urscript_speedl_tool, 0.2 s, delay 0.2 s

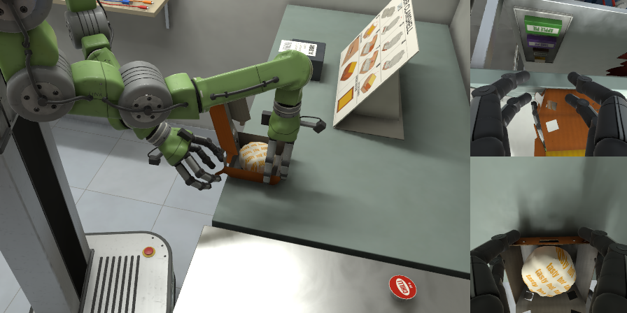R 132 731 780, 0 100 0, -24 0 -97, 79, tips 18 -46 143, 18 49 146, -18 75 146, -18 -74 147. L -28 757 762, 76 64 -8, 11 0 99, 52, tips 18 34 146, 18 -34 146, -18 -34 146, -18 34 146. Base. Camera 1616, 2 68 73, 100 -3 0

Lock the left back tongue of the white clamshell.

speedl(in_tool([-0.001, -0.001, 0.000, 0.00, 0.00, 0.00]), a=5) # right
rq_move(94) # right
set_thumb([0.000, 0.000, 0.000]) # right
set_index([0.000, 0.000, 0.000]) # right
set_middle([0.000, 0.000, 0.000]) # right
set_ring([0.000, 0.000, 0.000]) # right
speedl(in_tool([0.001, 0.055, -0.010, 0.00, 0.00, 0.00]), a=5) # left
rq_move(150) # left
set_thumb([0.000, 0.000, 0.000]) # left
set_index([0.000, 0.000, 0.000]) # left
set_middle([0.000, 0.000, 0.000]) # left
set_ring([0.000, 0.000, 0.000]) # left
set_base([0.000, 0.000, 0.00])
